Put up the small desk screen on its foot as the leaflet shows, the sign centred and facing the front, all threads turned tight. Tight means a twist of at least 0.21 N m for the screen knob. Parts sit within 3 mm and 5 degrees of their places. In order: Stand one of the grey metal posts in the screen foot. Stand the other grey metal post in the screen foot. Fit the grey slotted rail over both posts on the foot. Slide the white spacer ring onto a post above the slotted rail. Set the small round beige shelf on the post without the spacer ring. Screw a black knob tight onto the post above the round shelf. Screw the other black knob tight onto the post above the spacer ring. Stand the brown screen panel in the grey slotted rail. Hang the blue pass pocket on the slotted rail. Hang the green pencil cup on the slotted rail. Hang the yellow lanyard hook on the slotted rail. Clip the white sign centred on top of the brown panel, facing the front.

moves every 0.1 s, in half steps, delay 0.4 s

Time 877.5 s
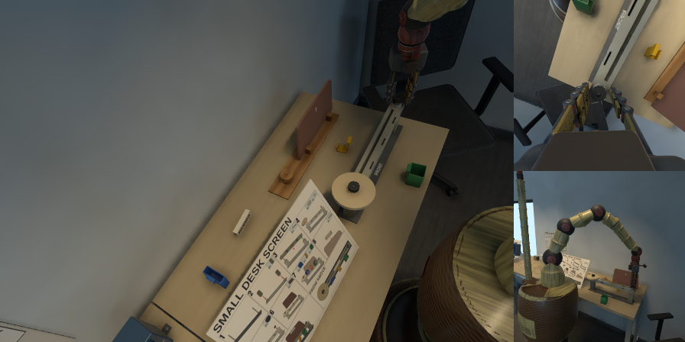C553 R583690450501600499400501505043e598555369

R502496497500502500500
R500496497500504500500
R498496499500506500500
R500496497500512500500
R500496497500528500500
R500496497500550500500
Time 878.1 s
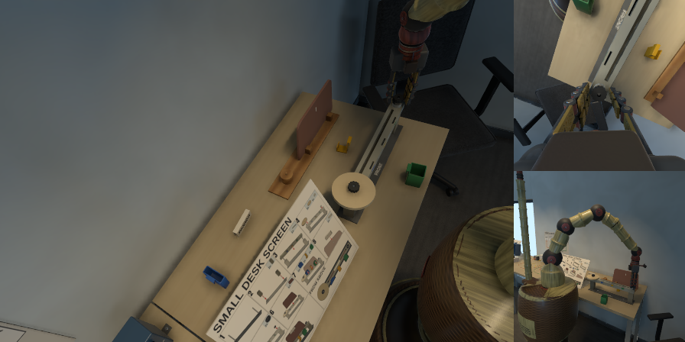C553 R583690450501600500400501506039e599555369

R500496497500580500500
R500496497500604500500
R500496497501614498500
R500496497501616498500
R501496496501618498500
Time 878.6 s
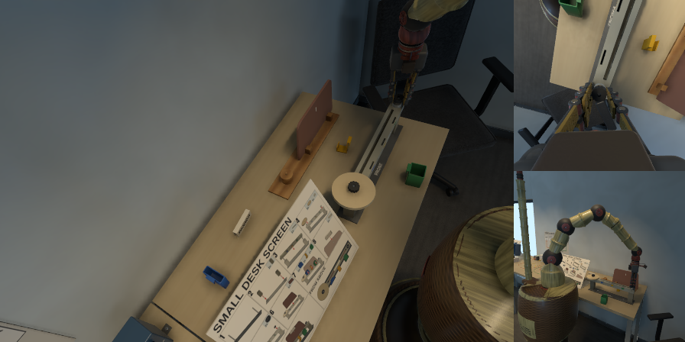C553 R583690450501600499403501526030e598555369

R501496496501618498500
R501496496501618498500
R501496496501618498500
R499496494502618501500
R499496494503618500500
